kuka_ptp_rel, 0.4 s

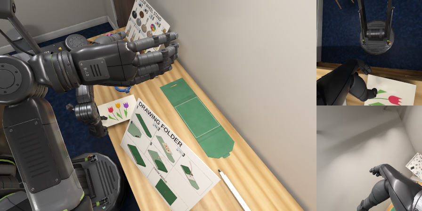R joints 118 46 -58 112 -134 91 -55, 487 -186 660, 82 52 -25, 57 -79 24, 96, tips 15 -12 123, 21 106 124, 4 106 125, -13 107 122, -28 104 102. L joints 85 17 -108 119 -109 80 147, 310 58 34, 50 44 -74, 56 49 67, 49, tips 15 -15 124, 23 -79 125, 6 -79 125, -10 -40 66, -21 -39 60. Torso joints 295. Base. Camera 385 -471 885, 22 50 -84, 90 -43 -2

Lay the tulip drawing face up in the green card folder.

L: PTP_REL {A1 0.24, A2 2.89, A3 -0.30, A4 -1.16, A5 0.01, A6 -1.14, A7 -3.88}
L: GRIP(50.1)
